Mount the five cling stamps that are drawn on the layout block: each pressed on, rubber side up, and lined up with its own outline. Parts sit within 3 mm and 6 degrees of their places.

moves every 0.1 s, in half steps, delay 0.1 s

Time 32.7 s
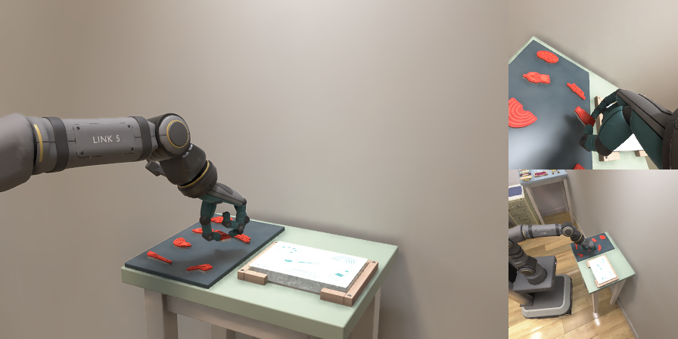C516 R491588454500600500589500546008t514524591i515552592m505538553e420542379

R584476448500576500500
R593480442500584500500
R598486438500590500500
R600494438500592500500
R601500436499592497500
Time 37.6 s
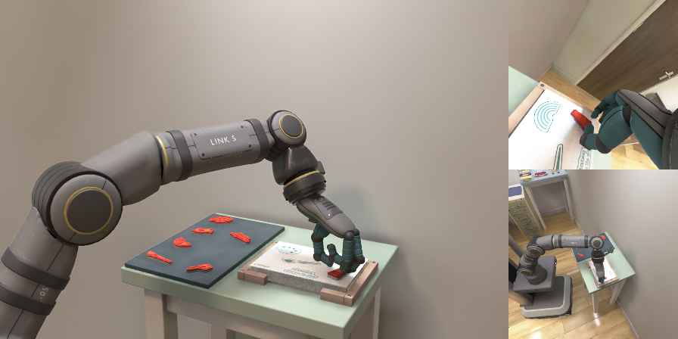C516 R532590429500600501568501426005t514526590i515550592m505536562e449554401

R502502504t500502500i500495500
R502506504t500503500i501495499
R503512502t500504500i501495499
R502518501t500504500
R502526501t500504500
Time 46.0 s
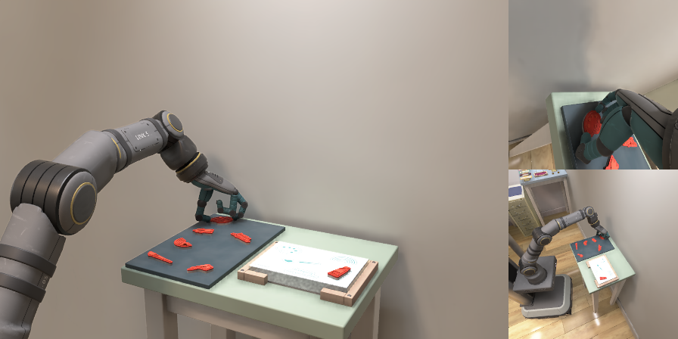C516 R485597496500600500599500512026t513513591i513566591m505536556e436557415

R502498494
R502498494
hold
hold
hold
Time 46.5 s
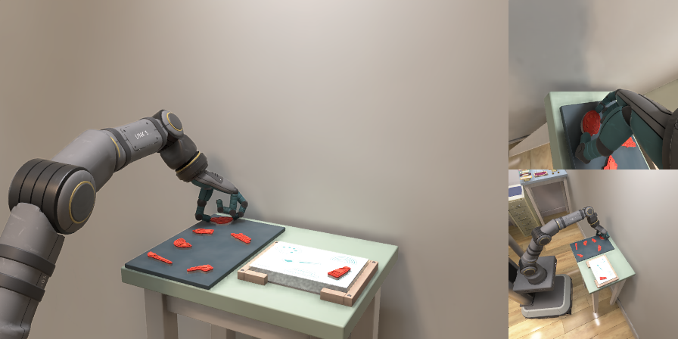C516 R485596495500600500599500512026t513513591i513566591m505536556e436556414

hold
R501498498
R502498497t500503499i500498500
R502496494t500502499m500500501
R502496494
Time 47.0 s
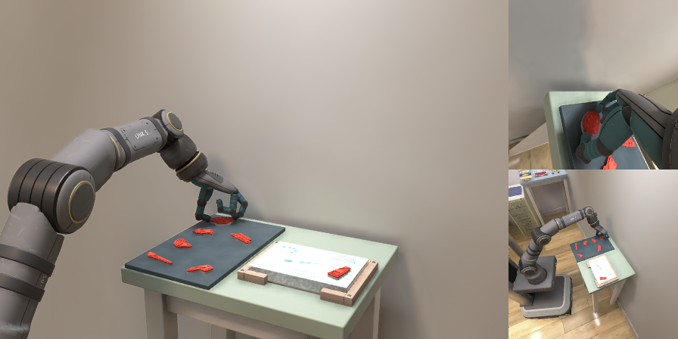C516 R485596495500600500599500512026t513513591i513566591m505536556e436556414

R502494494i500499500m500500502
R502492494t500501500
R502488494m500500502
R502484494
R502480497
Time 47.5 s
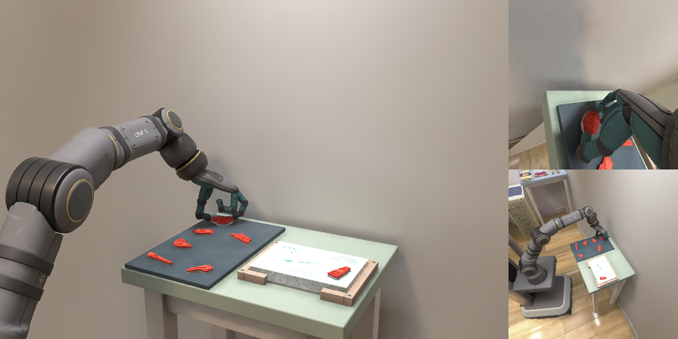C516 R485595494500600500599500512026t513513591i513567591m505536558e436555413

R501478498m500500501
R501482498
hold
R501494498
hold
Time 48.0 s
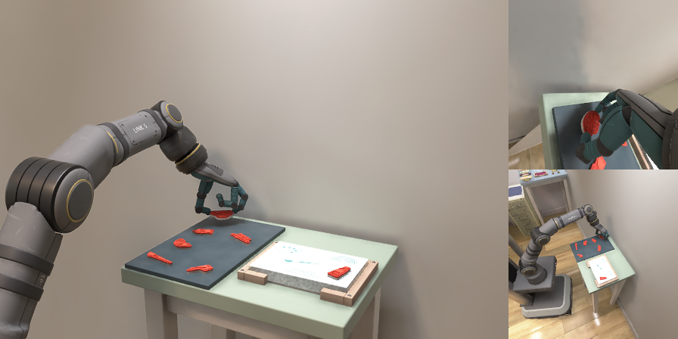C516 R485592493500600500599500512026t513513591i513567591m505536559e436555413

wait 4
R503498499
hold
hold
hold
R507488493502504501500
R514478483502508501500
R528468466500516500500
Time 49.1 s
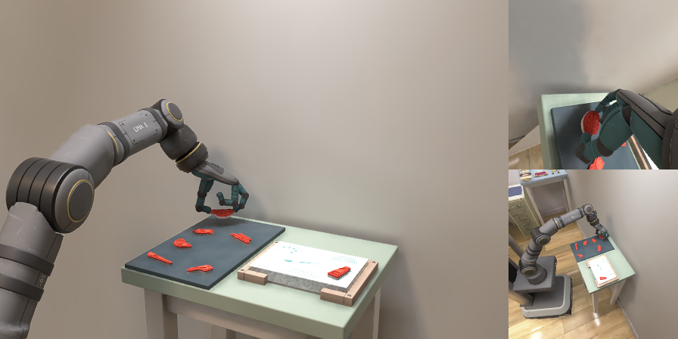C516 R486590493500600500599500510026t513513591i513567591m505536559e436556413

R541466446500524500500
R558468426500534500500
R571472410500542500500
R580478400500546500500
R582488396500548500500
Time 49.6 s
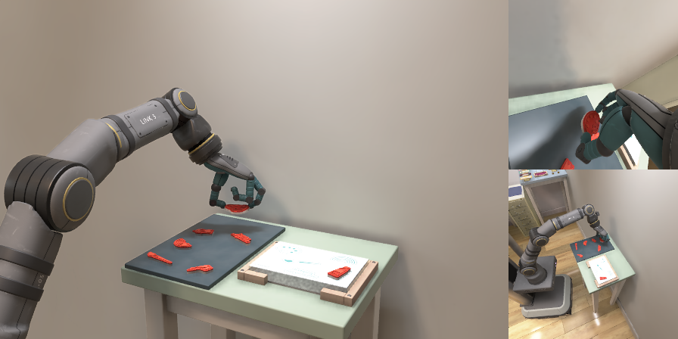C516 R498585478500600500599500487026t513513591i513567591m505536559e438554410

R585496393500548500500
R582504394500548500500
R576512402498544499500
R567516415498540499500
R552518434498530499500
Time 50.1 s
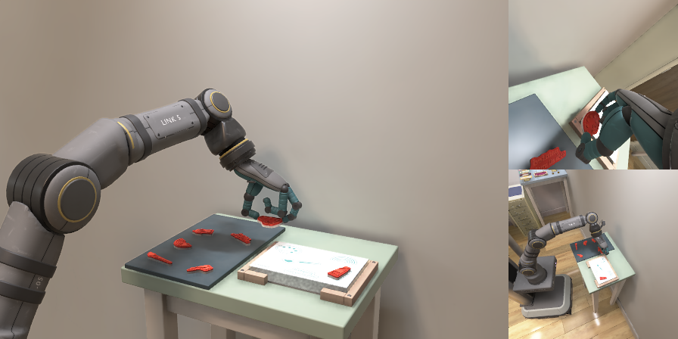C516 R511586461500600500592500461026t513513591i513567591m505536559e441553406

R536516454500522500500
R522512471
hold
R504502493
hold
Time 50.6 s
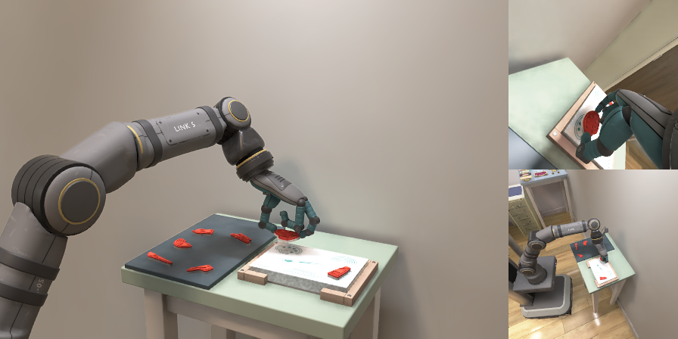C516 R515588455500600500588500452026t513513591i513567591m505536559e442553405

hold
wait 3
R504512498
R505524496499498502500
R505530496
R502528497
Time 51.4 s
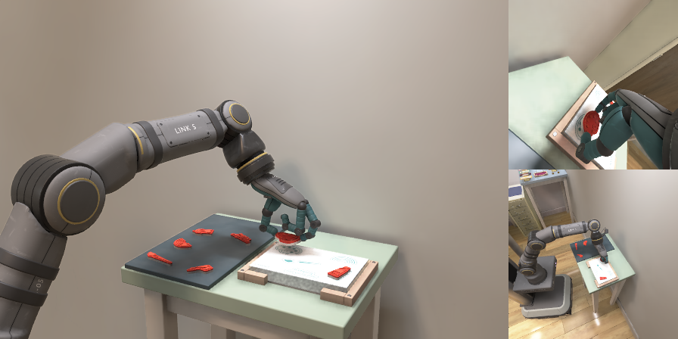C516 R516590455500600500588500453026t513513591i513567591m505536559e442553404

R501522498500500500500
R501516498
hold
hold
hold
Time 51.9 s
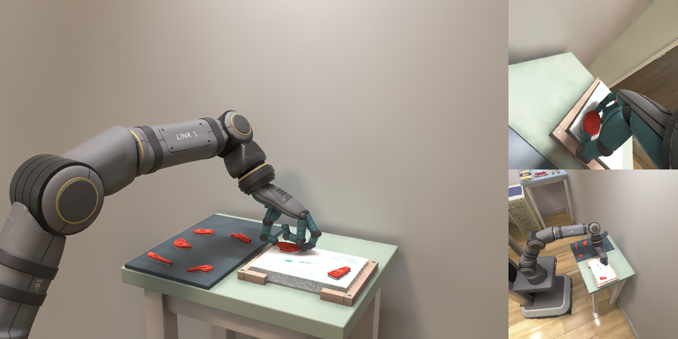C516 R516593455500600500588500453026t513513591i513567591m505536559e442552404

hold
R501502498t500501500
Rt500501500i500499500
Rt500499500i500501500
R500496500t499499500i500502500
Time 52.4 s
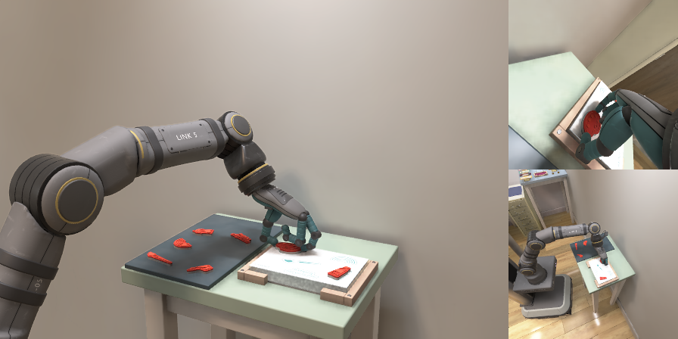C516 R516594455500600500588500453027t513512591i513567591m505536559e442552404

R500488500t499498500i500502500
R500480500
Rt500498500
R501488498m500500502
hold
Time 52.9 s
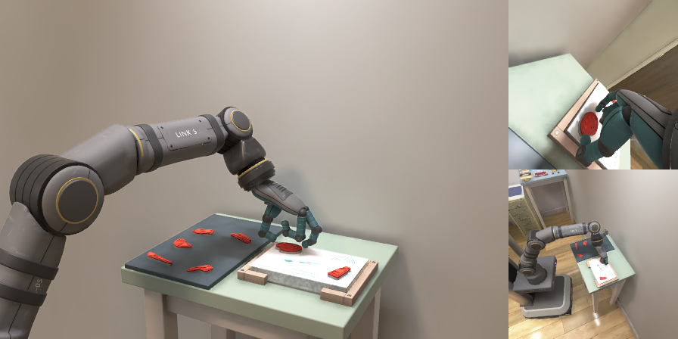C516 R516591455500600500588500453031t512510591i513569591m505536559e442552404

Rm500500502
Rm500500502
hold
Rt500502500i500497500
R502498501t501508500i501492500
Rt502511499i501488500
R502496501t502512499i501488500
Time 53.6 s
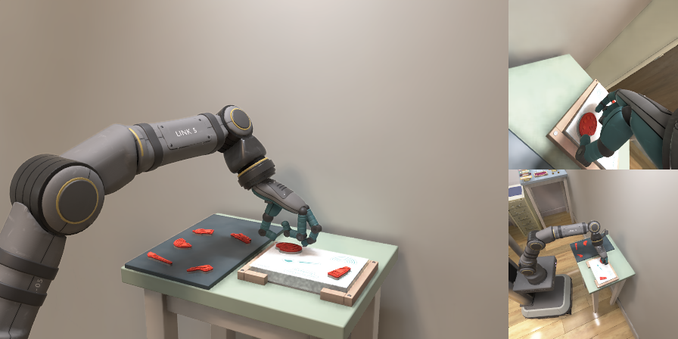C516 R516591455500600500588500453025t513513591i513564592m505536562e442552404

R502496501t501509500i501488500
R502494501i501492500
R502494501
R502494501t501505500i501496500
R503496499t500504500i500499500
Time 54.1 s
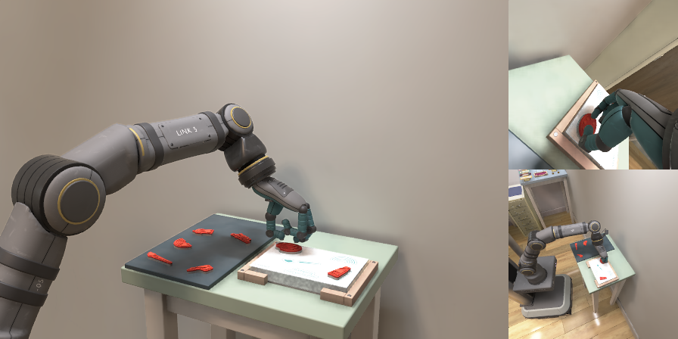C516 R516590455500600500588500453006t514525591i515551592m505536562e442553405

R503498499t500501498i501494498m500500499
R503502499t500499500i500499500m500501500
R502504501t500502500
R502506501m500500501
R502506501t500503499i500497499
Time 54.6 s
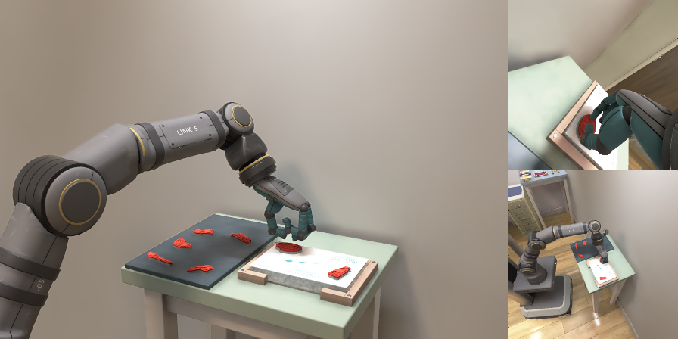C516 R516590455500600500588500453002t514528591i515548592m505537562e442553405

R502506501t501509495i502491495m500500498
R503512499t500502499i500498499m500500499
R503518499t500500501i499503501m499500500
R501526498i499505503m500500501
R501530498
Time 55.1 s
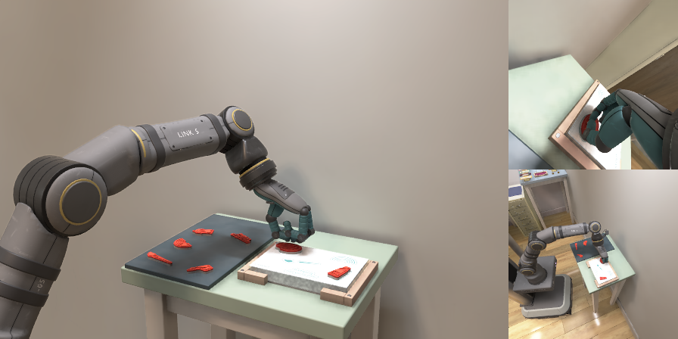C516 R517593455500600500588500453000t515531590i516546590m505537562e442553405

R500526500
R500526500i499503502
hold
Rt499499502
Rt500500501i499501502
Rt500503500i500498501m500500498
R500520500t501505498i501496499m500500497
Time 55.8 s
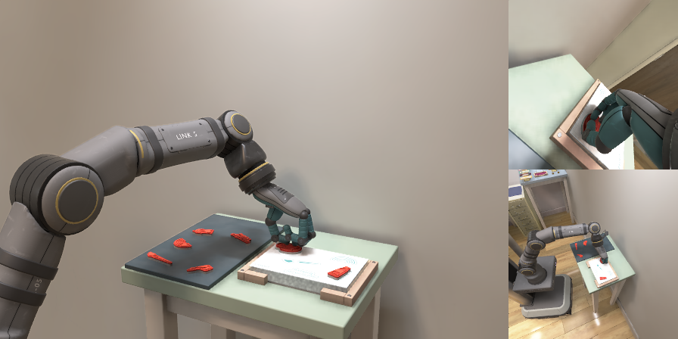C516 R516593455501600501588499453000t515531588i516547589m505537562e442552405

R502502501t501506498i501495499
R499484502i500497500m500500497
R494482494t501502500i500498501m500500497
R490486483t500502500i500498501
R492498480t499496503i499504503m500500502
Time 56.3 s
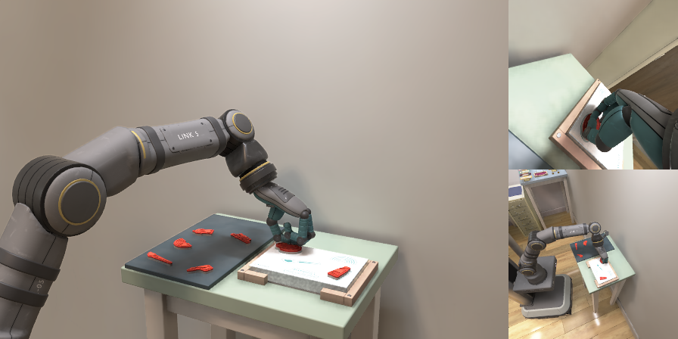C516 R516592455500600500588500453000t515535588i516544589m505537558e442552404

R496512485
R498524492i499504502m500500502
R499528497t500498501m500500502
R499526497m500500502
R500526500i499502502
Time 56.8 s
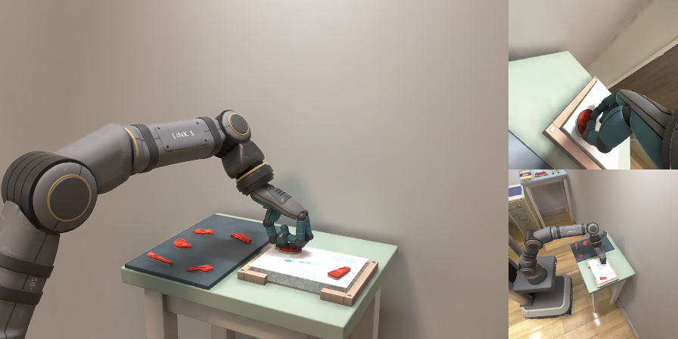C516 R515593453501600501588499453000t515532589i516547590m505537561e440551402

Rt500498502m500500502
Ri499503503
Ri499503504
Rt500498503
R500520500t499493503i498508504
R500504500t499485504i497516504
R500484500t499483504i497518504
R498474503499494502500t499481505i497519504
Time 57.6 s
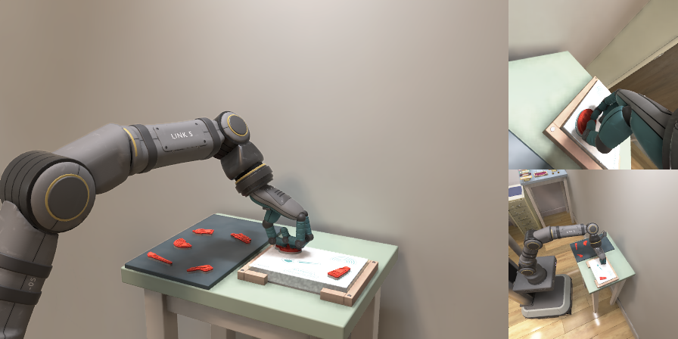C516 R515592453501600500588500453010t514524590i514555591m506537562e440551402

R494468508499486502500t500487501i498513502
R487464515500472500500t500498499i500503500
R479464524500458500500t500506498i501494499
R469468535500440500500i501492499
R462474542500428500500t500506499i501493499
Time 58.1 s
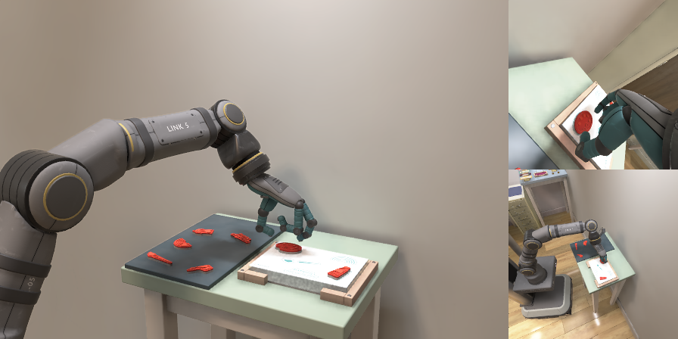C516 R513587455500600500594500466021t514516591i513563593m506537562e438549400

R456484547500418500500
R455492549500414500500
R452504550500412500500
R455514549502414501500
R458524544502420501500
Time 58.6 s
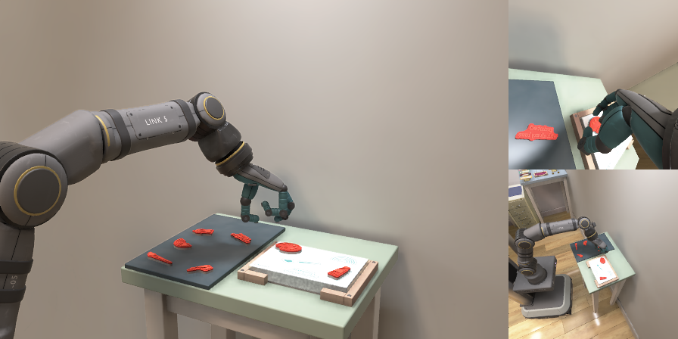C516 R504585465500600499597500524014t514521591i514558592m506537562e433545393

R464530539502430501500
R473532530500446500500
R481530521500462500500
R489522512
hold
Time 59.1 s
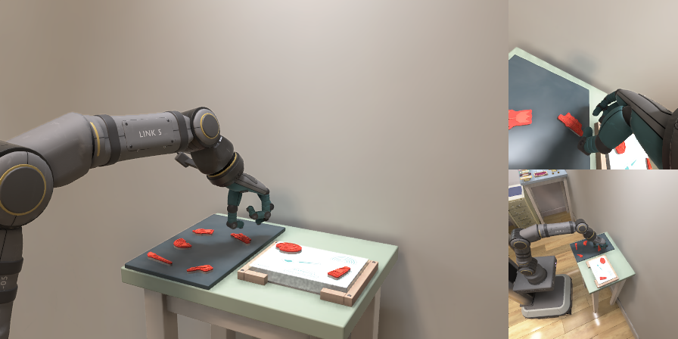C516 R499590470500600499584500555014t514521591i514558592m506537562e431545391

R499506502
hold
hold
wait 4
R502506494
R502510489503500499500
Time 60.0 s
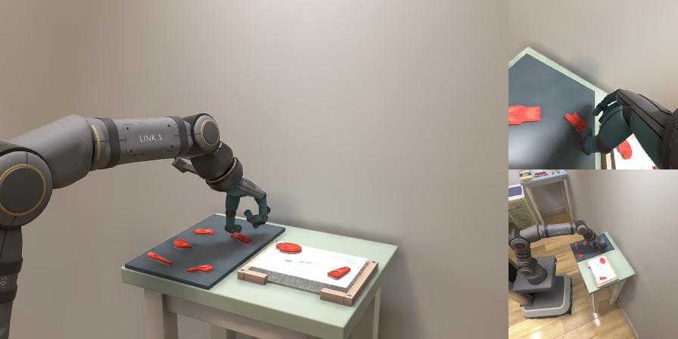C516 R498592471500600500582500557014t514521591i514558592m506537562e431545391

R502516489
R503518492
R502520497500500500500
R501522498
R500520500
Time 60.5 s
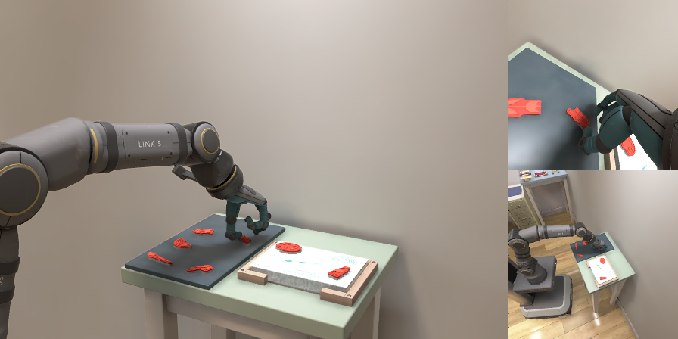C516 R498595470500600501582500557014t514521591i514558592m506537562e431544390

R500516500
hold
hold
hold
hold
Ri500497500
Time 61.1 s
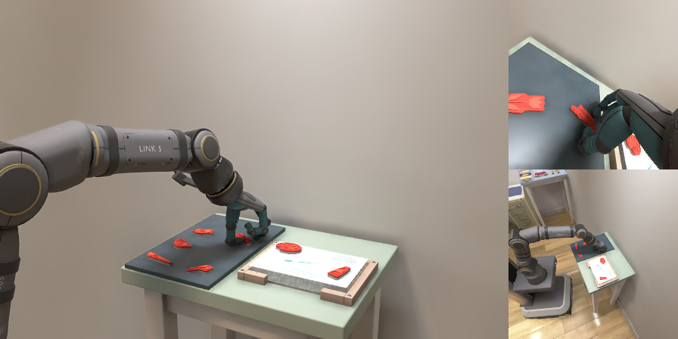C516 R498597470500600500582500557014t514521591i514558592m506537562e431544390

Rt501502500i501495500
Ri501495500
Rt501503500i501495500
Rt500503500i500495500
Rt500503500i500495500
Rt500499499i500499499
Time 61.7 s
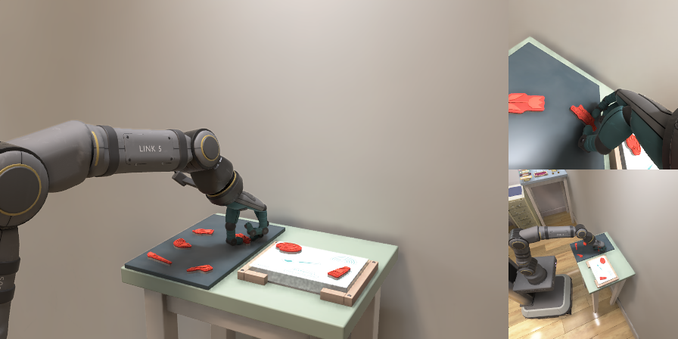C516 R498597470500600500582500557008t515524591i515551593m506537562e431544390

Rt500501499i501497498m500500499
Rt500504498i501495497m500500497
Rt500506498i501494497
Rm500500497
Rt500506498i501493497m500500497
hold
Rm500500497
